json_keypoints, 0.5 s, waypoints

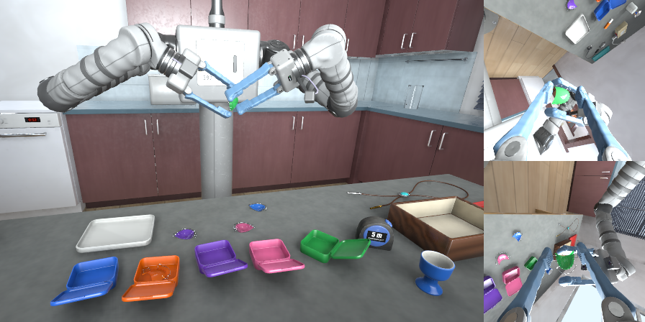R 449 -39 292, 4 85 -52, -33 50 80, 54. L 478 -29 297, -24 -81 -53, 59 -56 58, 50. Camera 1125 -194 366, -91 26 -33, 26 96 3
{"right": {"points": [443.9, -141.1, 354.9, 461.2, -57.3, 263.0, 437.0, -20.2, 321.9]}, "left": {"points": [506.6, 68.8, 361.5, 498.5, -48.0, 317.8, 457.4, -9.1, 277.0]}}

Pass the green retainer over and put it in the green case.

{"right": {"points": [443.8, -141.1, 354.6, 460.4, -56.2, 264.6, 437.7, -21.4, 319.7]}, "left": {"points": [506.0, 68.6, 361.7, 493.0, -43.3, 312.9, 462.2, -14.2, 282.4]}}
